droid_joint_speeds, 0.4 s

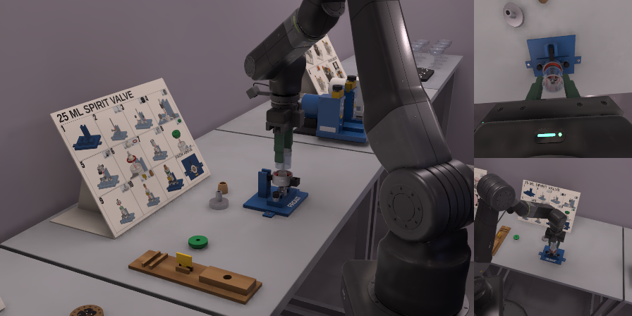R joints 58 36 87 0 57 -31, 267 -450 129, 0 0 -100, -44 -90 0, 39. Torso joints 455. Base. Camera 350 811 578, 2 -94 -34, -100 -2 0

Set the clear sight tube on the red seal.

[0.00, 0.03, 0.01, 0.00, -0.03, 0.00, 0.73, 0.000, 0.000, 0.000, 0.000]
